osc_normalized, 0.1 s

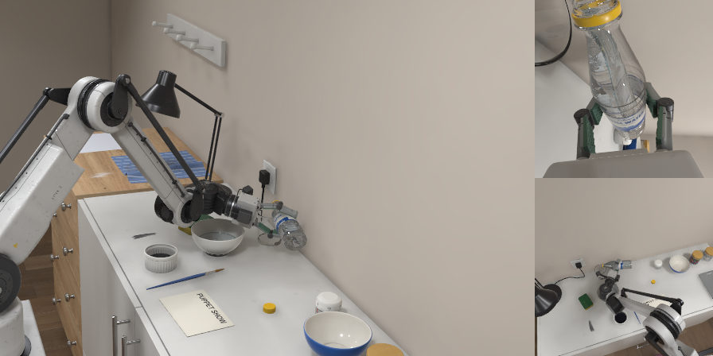R 837 177 113, 81 -55 -20, 16 -13 98, 57. Camera -18 -1390 925, 41 84 -36, 91 -42 6

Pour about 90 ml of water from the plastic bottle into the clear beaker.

[0.000, -0.005, 0.008, -0.017, 0.001, 0.000, 0.18]
